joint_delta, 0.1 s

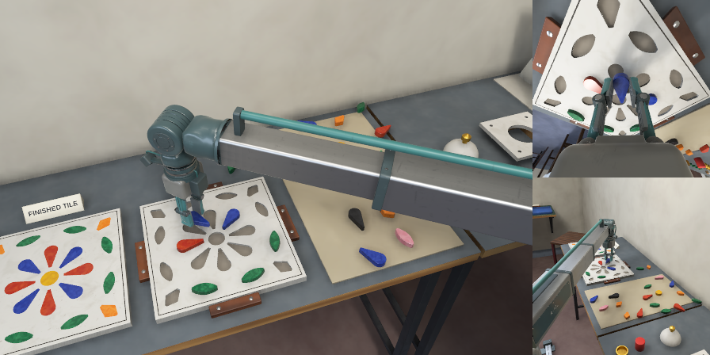R joints -44 92 226 249 0 -92 11, 716 654 56, 0 0 -100, 55 -83 0, 26. Torso joints 557. Base. Camera 69 776 780, 65 -30 -70, -46 -89 -4

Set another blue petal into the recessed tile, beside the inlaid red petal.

R495497503503501507492491 B500500500
